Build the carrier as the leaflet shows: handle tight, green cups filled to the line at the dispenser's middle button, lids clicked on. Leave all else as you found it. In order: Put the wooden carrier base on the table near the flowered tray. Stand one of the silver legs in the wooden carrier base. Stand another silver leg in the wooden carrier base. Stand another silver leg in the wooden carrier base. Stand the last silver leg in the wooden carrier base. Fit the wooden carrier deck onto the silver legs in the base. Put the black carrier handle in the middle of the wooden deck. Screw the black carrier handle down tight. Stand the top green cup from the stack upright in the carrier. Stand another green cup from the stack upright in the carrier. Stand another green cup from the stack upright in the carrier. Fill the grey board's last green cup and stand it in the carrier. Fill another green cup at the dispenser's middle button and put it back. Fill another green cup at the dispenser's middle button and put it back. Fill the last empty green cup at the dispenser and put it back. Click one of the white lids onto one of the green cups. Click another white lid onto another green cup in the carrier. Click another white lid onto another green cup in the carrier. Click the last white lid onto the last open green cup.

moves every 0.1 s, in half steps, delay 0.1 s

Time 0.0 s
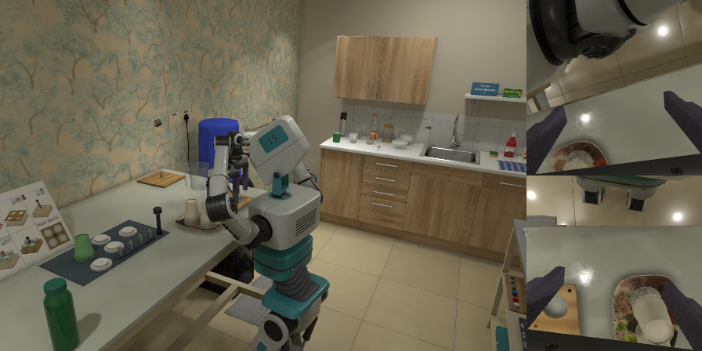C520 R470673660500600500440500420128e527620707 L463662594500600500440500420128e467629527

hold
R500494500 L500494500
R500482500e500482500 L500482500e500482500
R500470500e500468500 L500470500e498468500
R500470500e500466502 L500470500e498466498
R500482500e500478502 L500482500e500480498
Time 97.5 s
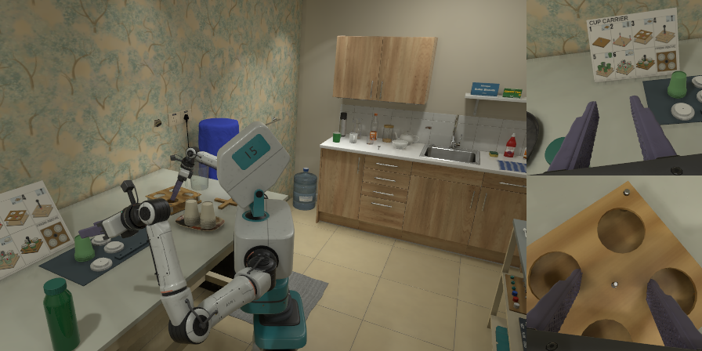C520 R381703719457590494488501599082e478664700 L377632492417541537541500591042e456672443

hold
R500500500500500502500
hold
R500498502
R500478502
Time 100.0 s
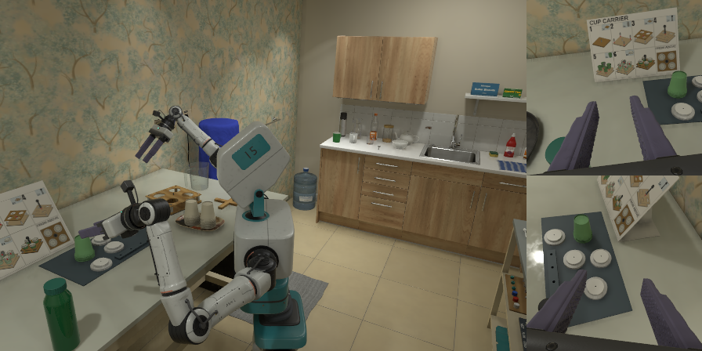C520 R362632660446570453435500576072e452633670 L377632492417541537541500591042e457672443

hold
R500500502
hold
B500500502
B500500508
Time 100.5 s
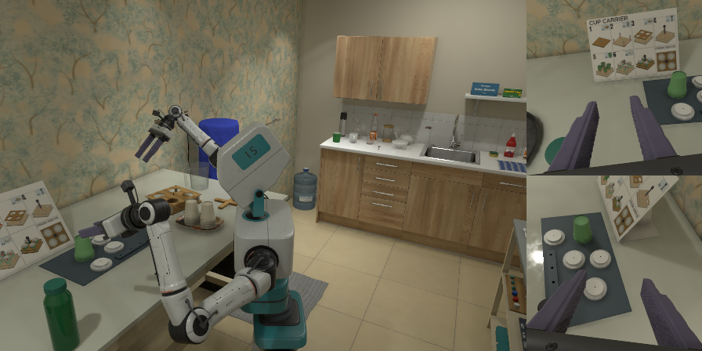C520 R362632660446570453434500576072e452633669 L377632492417541537541500591042e457672443

B500500518
B500500528
R499500496 L501500496 B500500537
B500500546
R498500498 B500500554
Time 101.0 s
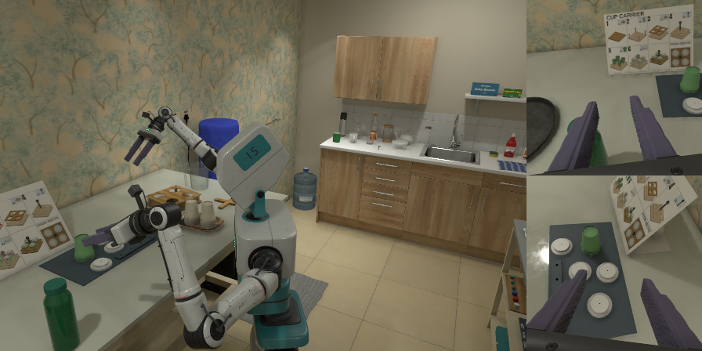C520 R354632645451570448427500569072e444633664 L385632479413541529532500595042e467672438

L502500498 B500500561
B500500567
R500500498 B500500572
B500500576
R500498498 B500500578
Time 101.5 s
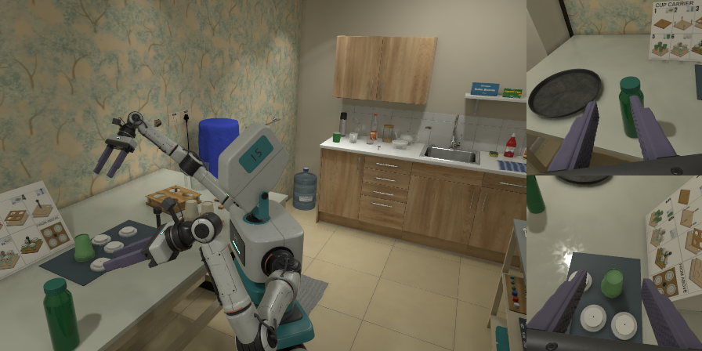C520 R339632602466571438413500548072e422633645 L411632450409541506507500600042e499672431

B500500580
B500500580
B500500578
L500500500 B500500575
B500500571
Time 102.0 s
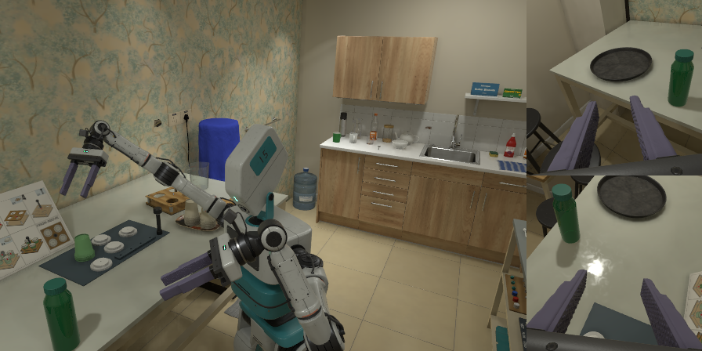C520 R336632549486571431402500520072e403632614 L450632425411541479477500597042e540672433

B500500566
B500500560
R498500502 B500500553
B500500545
R500500502 L498500502 B500500536
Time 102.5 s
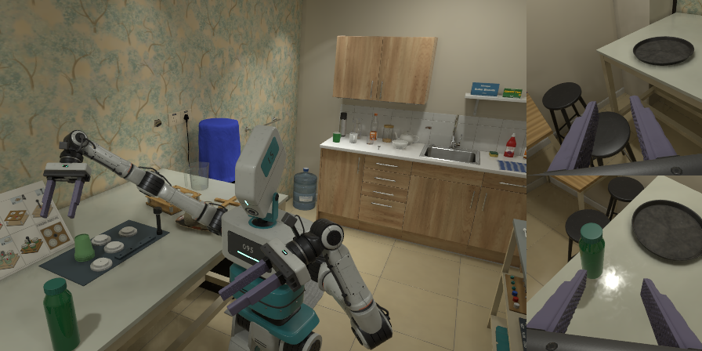C520 R345632509502571429400500497072e395632586 L485632414418541459455500589042e571672443

R500500502 B500500527
R497500504 B500500517
R497500506 L496500501 B499500508
R497500504 B494500503
B483500503
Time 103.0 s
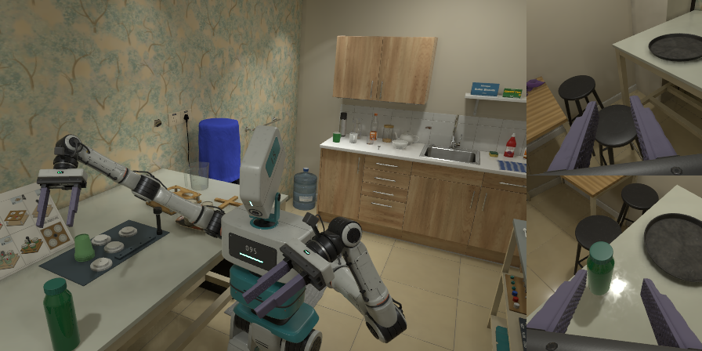C520 R349632497507571430401500490072e393633576 L495632413422541453449500586042e582672449

B470500506
B458500510
B449499512
B442499514
B439499514
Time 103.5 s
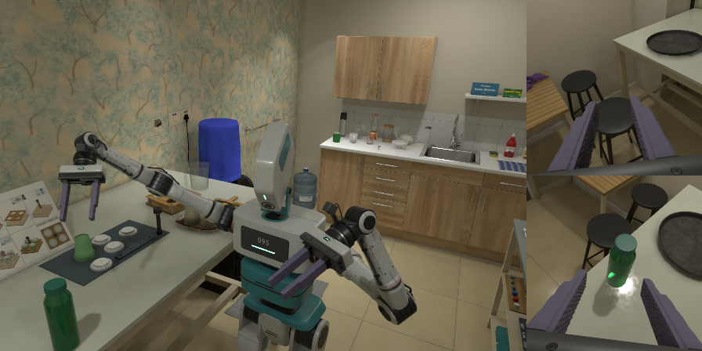C520 R363632509510571430401500487072e403633587 L512632430423541451446500584042e595672466

B438499514
B439499514
B444499513
B452500511
B462500509
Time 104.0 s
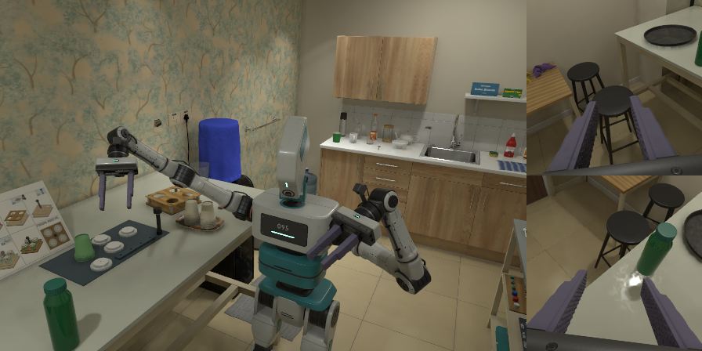C520 R384632530513570430402500482072e420633609 L537632458426541447442500581042e618672498

B473500507
B486500504
L497502495 B496500498
B500500488
B499500476
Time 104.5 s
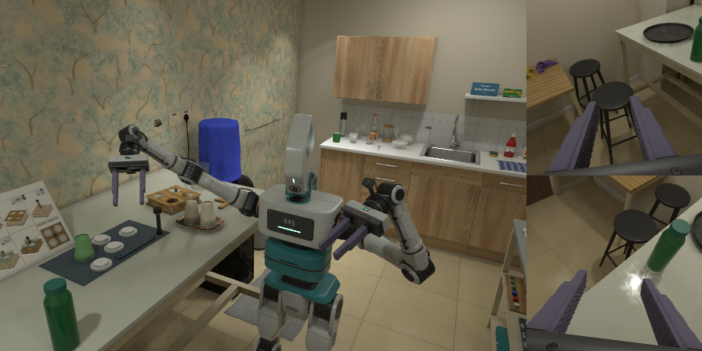C520 R390632536514570430402500481072e426633618 L543632466426541446441500581042e626672511

B498500463
R499498508 L499498504 B496500452
L498500502 B495500443
L496500501 B495500436
B495500430
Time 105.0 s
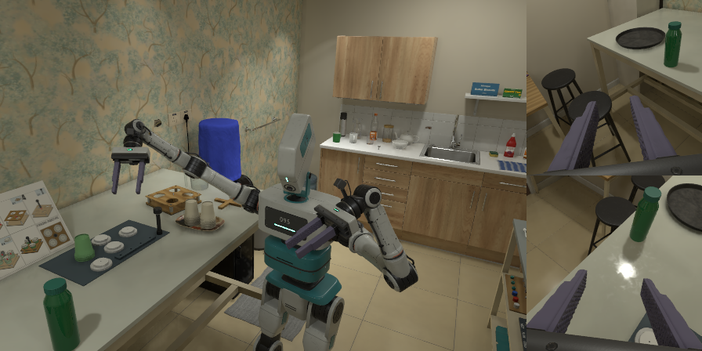C520 R378632566502570429400500498072e428633637 L517632470418541459456500590042e609672501

R500500502 B495500426
B495501424
B495501425
B495500428
B496500433
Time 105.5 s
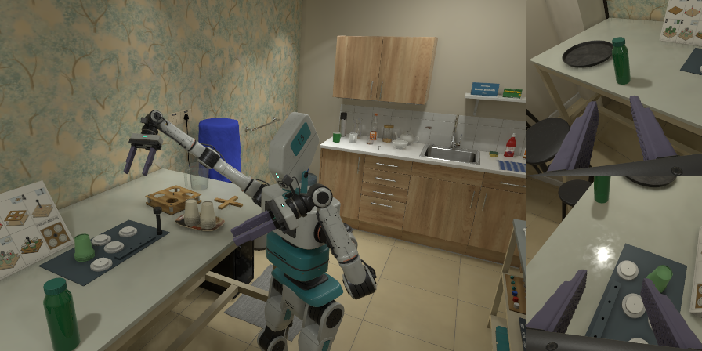C520 R371632617482570431403500526072e439633672 L478632486410541484482500598042e575671490

R500500500 B496500440
B496500449
B497500459
R501500496 L502500498 B498500471
L503500496 B499500483
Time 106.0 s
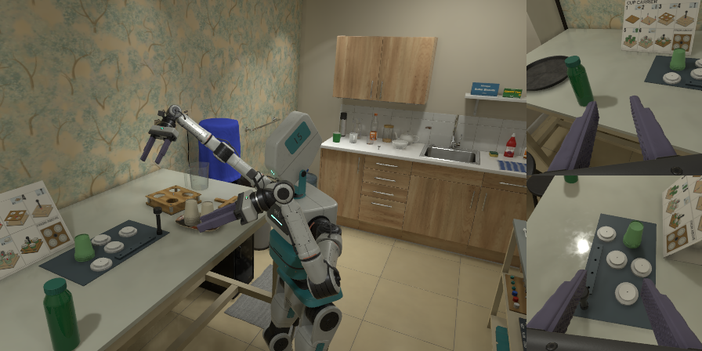C520 R375632654469570436410500544072e453633695 L454632504409541502502500600042e548671489

R499500494
L503500496
hold
hold
hold
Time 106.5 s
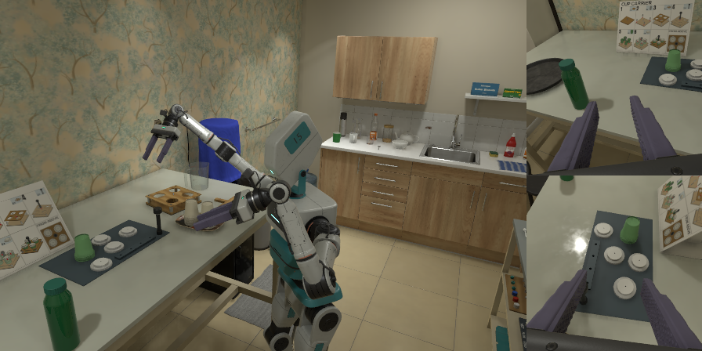C520 R376632656467570437411500546072e455632698 L452632505409541503504500600042e544672489

R513526484503514484500
R529556465506528469500
R539578454508540459500
R544586449508548455500
R546592449513554453500
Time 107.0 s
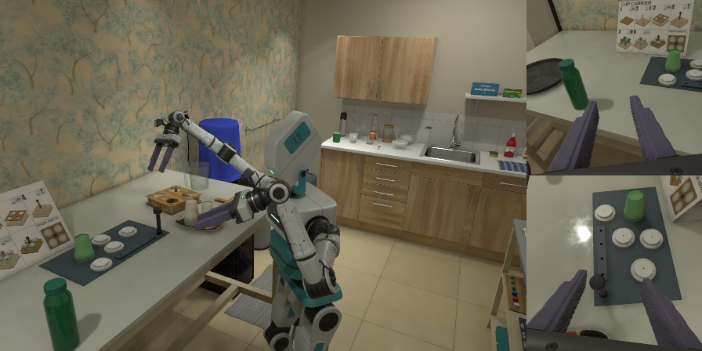C520 R382645648472580448426517565072e456637705 L452632506409541504504500600042e544672489

R545594451514556456500
R543596455514558458500
R540598459516562458500
R537598462519564463500e486496463
R533600465520564467500e486496457
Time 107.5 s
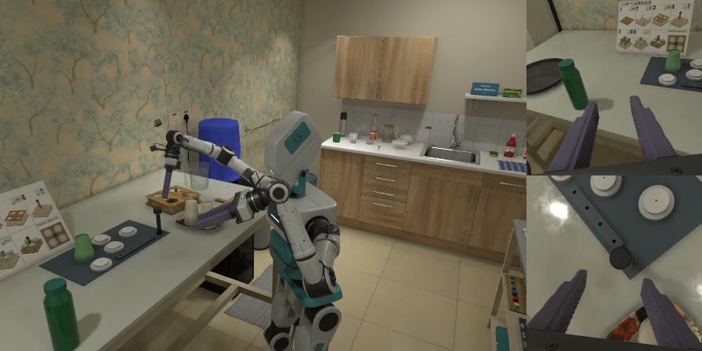C520 R394671636485595473482525595072e453639703 L452632506409541504504500600042e544672489

R522602469521566471500
R511602472523564476500
R502590476522554482500
R497572483518542489500
R496540491509522496500
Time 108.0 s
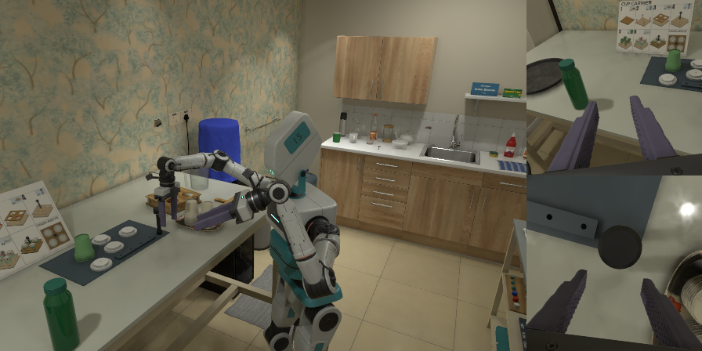C520 R397697628499600498540503592072e448641687 L452632505409541503504500600042e544672489

R498512498502506498500
hold
hold
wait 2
R498498500
R496498497
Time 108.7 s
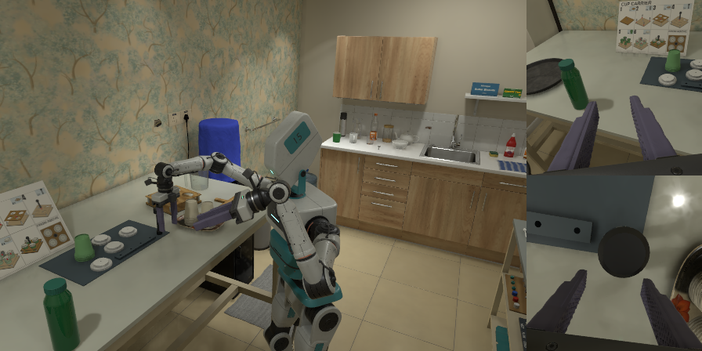C520 R397701627500600500546500589072e446642683 L452632506409541504504500600042e544672489

R498500498
hold
hold
hold
R475502512500500500486
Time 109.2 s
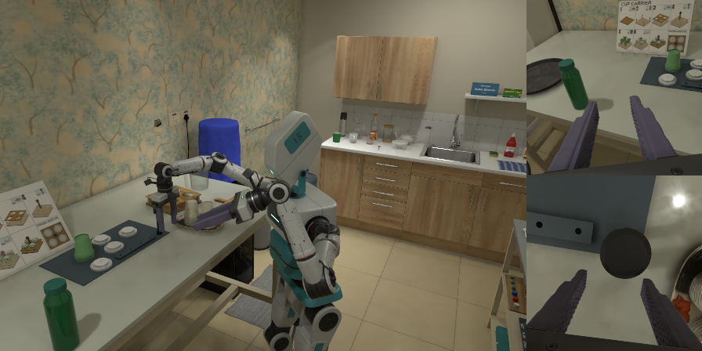C520 R397701627500600500545500589072e446642683 L452632506409541504504500600042e544672489

R453506524500502500485
R444508528
R448508527500500502500
R469504517
hold
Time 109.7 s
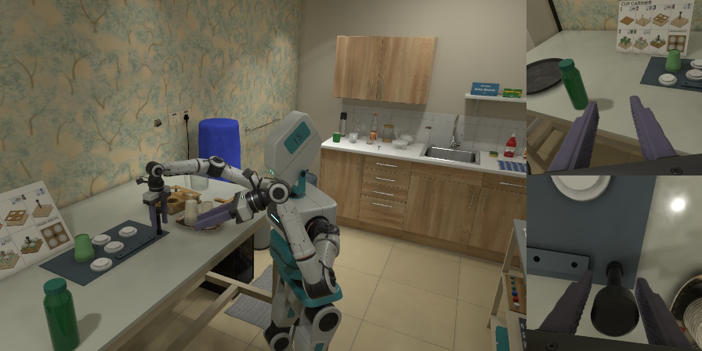C520 R385702633500600500546500589057e444646679 L452632506409541503504500600042e544672489

hold
R500500500500500500460
R500500500500500500460
R500500500500500500463
hold
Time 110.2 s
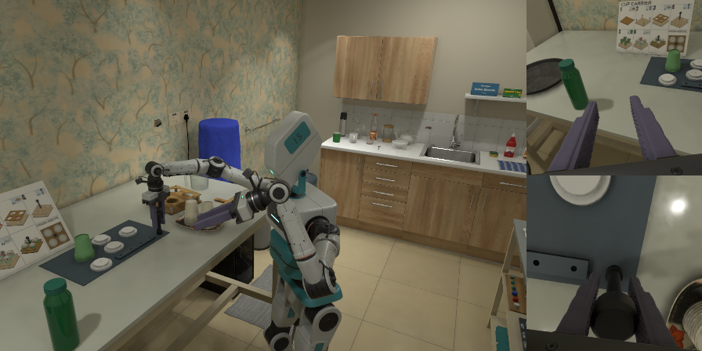C520 R385702634500600500546500589037e444646678 L452632506409541504504500600042e544672489

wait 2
R500480500
R502462502500496500500
R508452512500478500500
R515452527500460500500
R523446553500462500500
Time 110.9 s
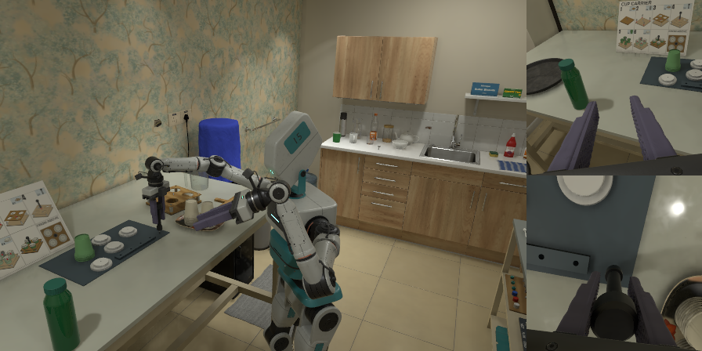C520 R385695635500600500539500592037e445644678 L452632505409541504504500600042e544672489

R527442574500474500500
R522450591500484500500
R512464602500484498500
R501482608500470498500e519498560
R492496610502454498500e518504556
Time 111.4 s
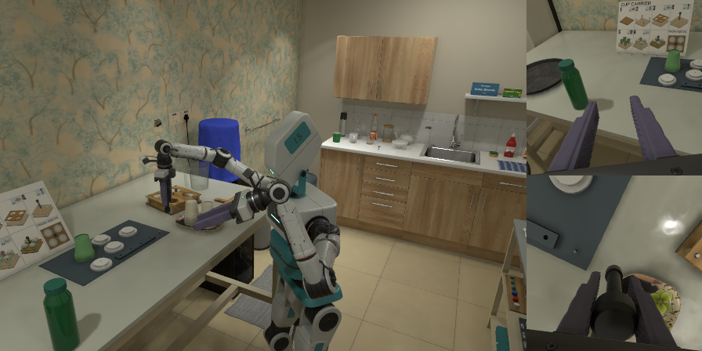C520 R391682655499600499515501599037e450639695 L452632506409541504504500600042e544672489

R490500610502448500500
R488502610500446500500
R490502612500446500500
R490502612502444500500
R488500612502444500500
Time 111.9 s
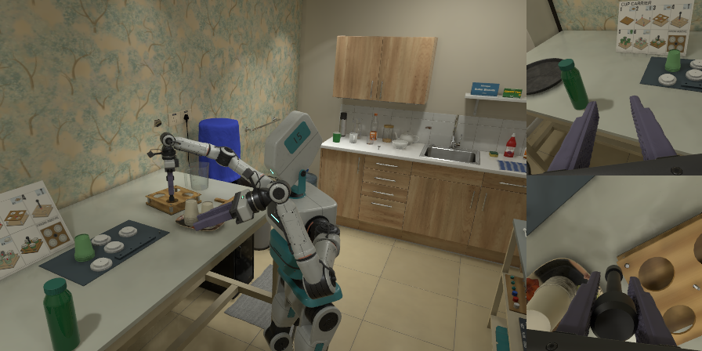C520 R389682686500600499468501595037e454642709 L452632506409541504504500600042e544672489

R488502612502446500500
R490504610502446500500
R489504608502446500500
R490508588502456500500
R493514560502468502500
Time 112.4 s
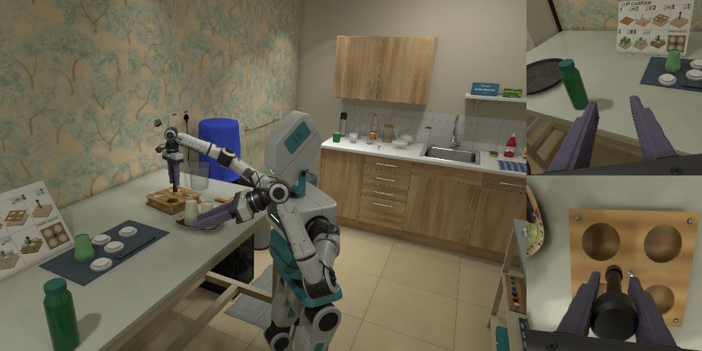C520 R386683716500600499426501567037e454645712 L452632506409541504504500600042e544672489

R496510532504482503500
hold
R498498500
hold
hold
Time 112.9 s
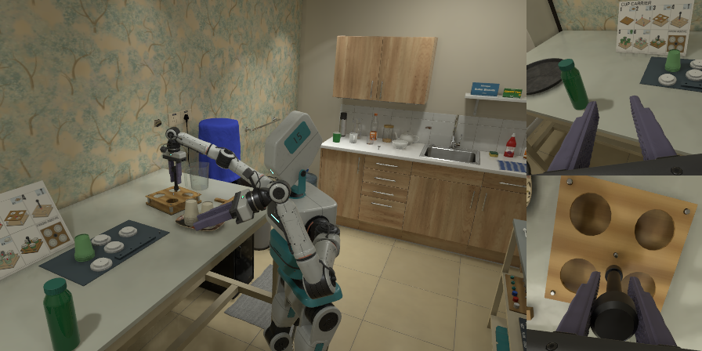C520 R385685725499600500416499555037e454646711 L452632506409541504504500600042e544672489

R490502486
R485504473
R485506473
R489508484
R495508493498500500500
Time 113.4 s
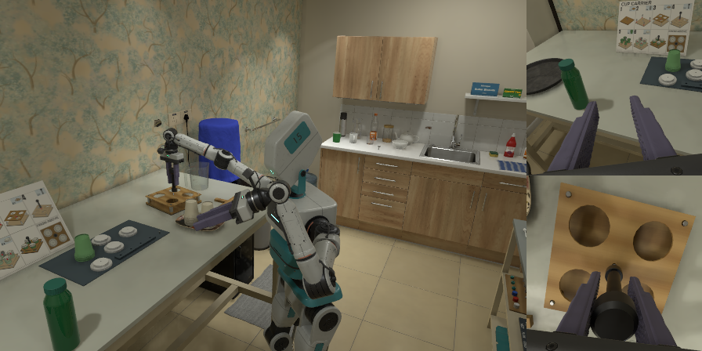C520 R383685720500600501416499555037e451646707 L452632505409541504504500600042e544671489

hold
hold
hold
R502504500
R502510500
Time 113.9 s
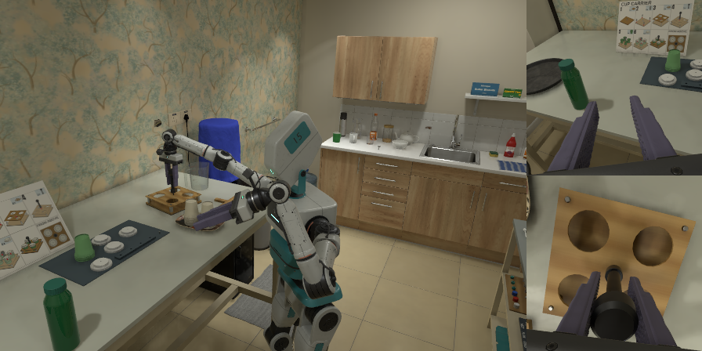C520 R382687719500600500416500555037e451647706 L452632506409541504504500600042e544672489

R502514500
R500516500
hold
hold
hold
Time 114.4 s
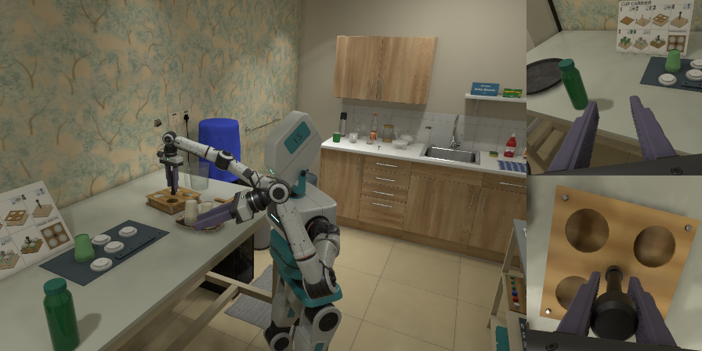C520 R382689720500600500416500555037e452648710 L452632506409541504504500600042e544672489

hold
R500500500500550500500
R500500500500598500500
R500500500500614500500
R500500500500616500500
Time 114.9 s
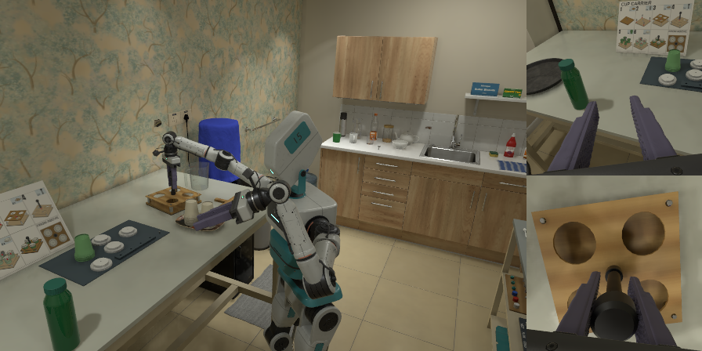C520 R382689720500600500450500587037e452648710 L452632506409541504504500600042e544672489

R500500500500618500500
R500500500500618500500
R500500500500616500500
R500500500500616500500e503492496
R500500500500618500500
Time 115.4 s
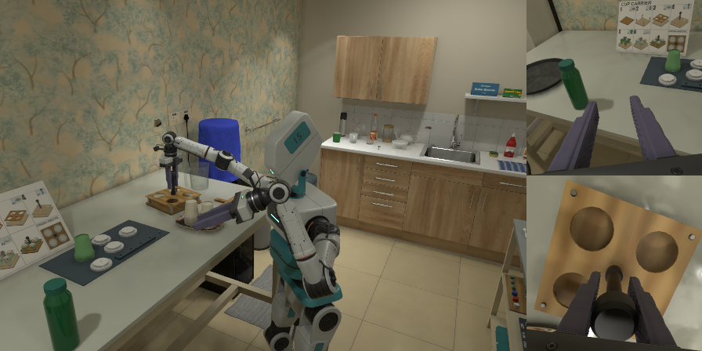C520 R382689720500600501555500584037e452648710 L452632506409541504504500600042e544672489

R502500500500618500500
R502500500500616500500
R502500500500616500500
R502500500500618500500
R502500500500618500500
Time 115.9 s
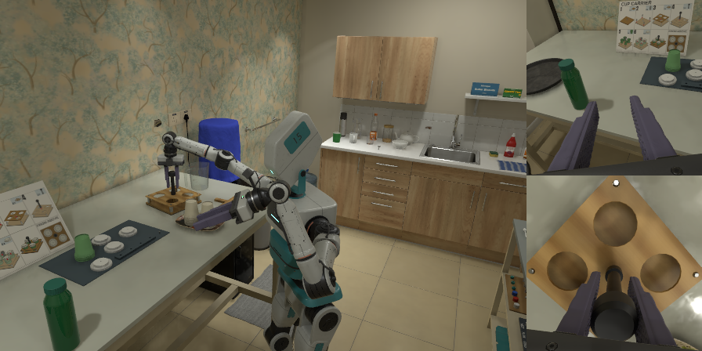C520 R382689720500600501599500489037e452647710 L452632506409541504504500600042e544672489

R502500500500616500500
R502500500500616500500
R502500500500618500500
R502500500500610500500
R502500500500568500500
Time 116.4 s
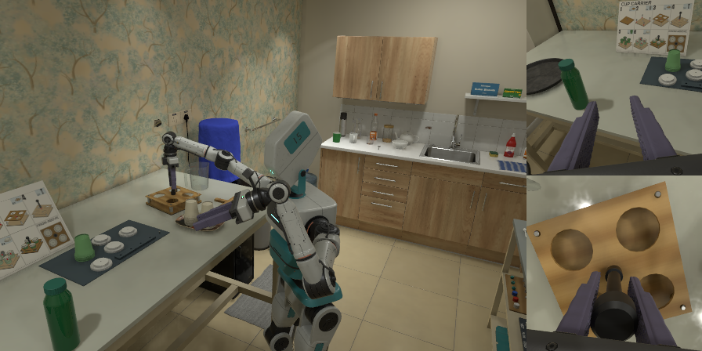C520 R382690720500600500535500406037e452647710 L452632506409541504504500600042e544672489

R502500500500524500500
hold
hold
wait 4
R500500500500500500511
hold
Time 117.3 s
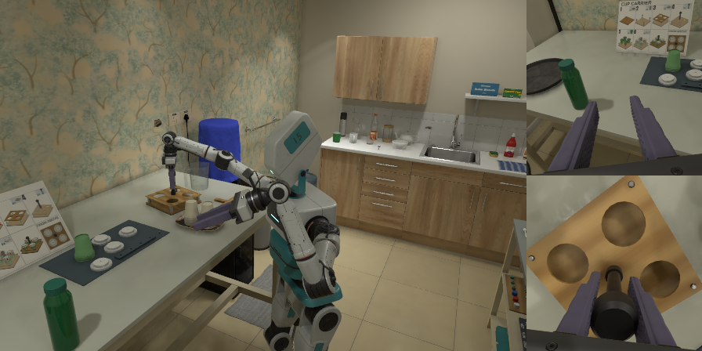C520 R382690720500600500515500401037e452647710 L452632506409541504504500600042e544672489

hold
hold
hold
hold
R500500500500496500500
R500500500500460500500
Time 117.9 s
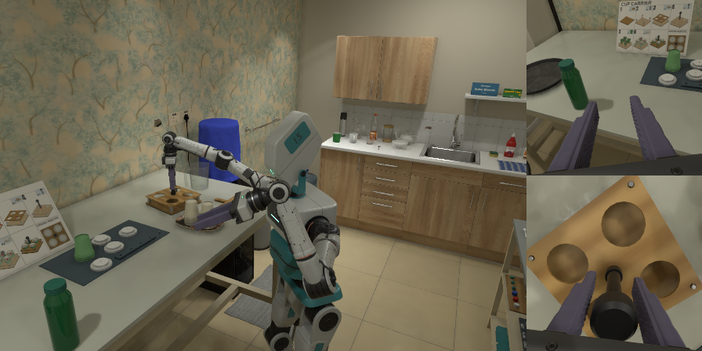C520 R382690719500600500515500401048e452647709 L452632506409541504504500600042e544672489

R502500500500414500500
R502500500500390500500
R500500500500384500500
R498500500500384500500
R498500500500384500500
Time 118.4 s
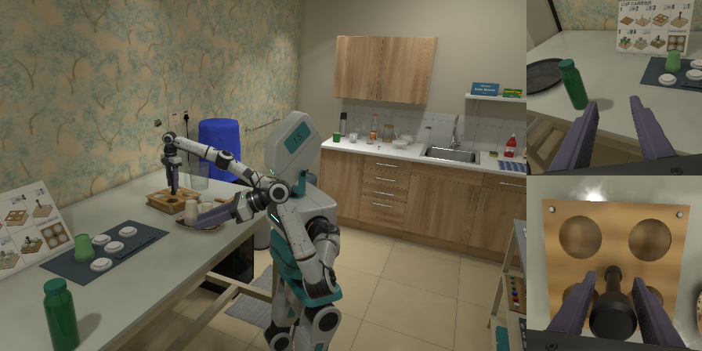C520 R382689719500600500579500439048e452648710 L452632506409541504504500600042e544672489

R500500500500382500500
R500500500500382500500
R500498502500384502500
R498498500500384502500
R500498500500382500500
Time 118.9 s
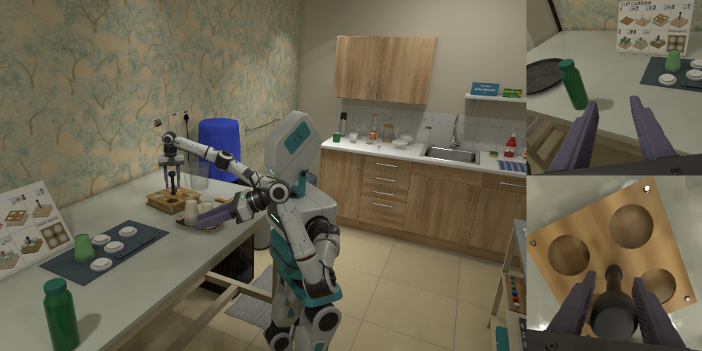C520 R382689720500600500590500543048e452648710 L452632506409541504504500600042e544672489

R500500498500382500500
R498500500500384500500
R500500502500384500500
R500500500500384500500
R500500500500384500500
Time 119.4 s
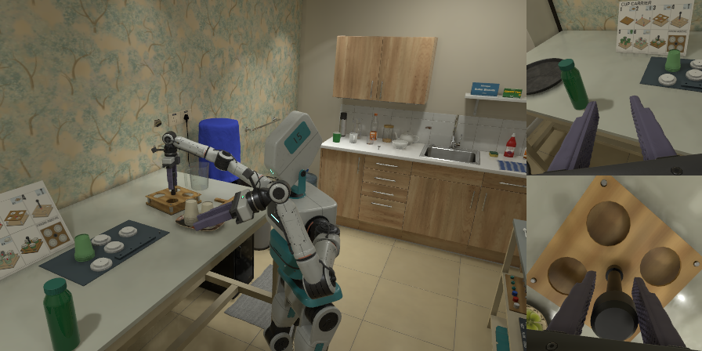C520 R382689720500600500502500600048e452648710 L452632506409541504504500600042e544672489

R500500500500382500500
R500500500500382500500
R500500500500384500500
R500500500500384500500
R500500500500382500500
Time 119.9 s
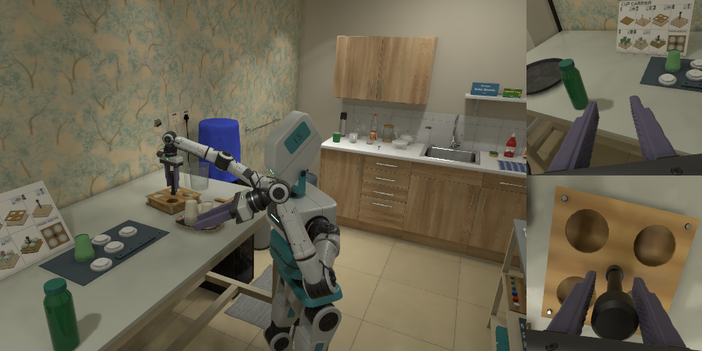C520 R382689720500600500412500547048e452649710 L452632506409541504504500600042e544672489

R500500500500386500460
R500500498500424500460
R500500500500470500460
R500500500
R500500500500500498490
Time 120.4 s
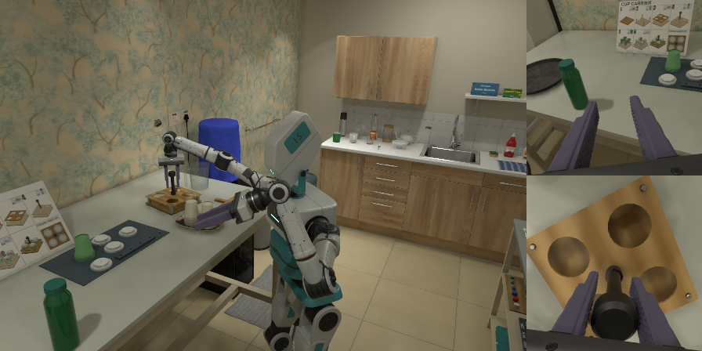C520 R382689719500600500405500470037e452649710 L452632506409541504504500600042e544672489

R500500500500500500490
R502500500500502500490
R502500500500538498500e503494496
R500500500500586500500
R500500500500610500500
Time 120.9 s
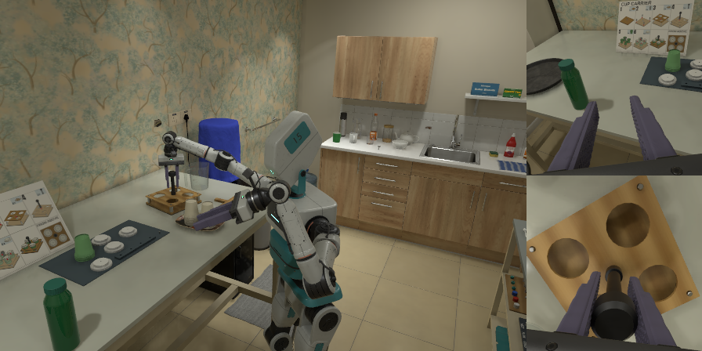C520 R382689719500600500402500481037e452648710 L452632506409541504504500600042e544671489

R500500500500614498500
R500500500500614500500
R502502500500614500500
R502500500500614500500
R502502498500614500500
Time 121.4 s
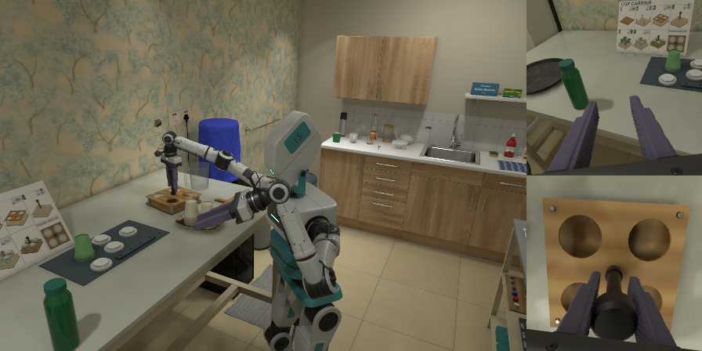C520 R382689720500600500435499576037e452648710 L452632506409541504504500600042e544671489

R500502498500614500500
R500502498500614500500
R500502498500614500500
R500502498500614500500
R500502498500614500500e504494501
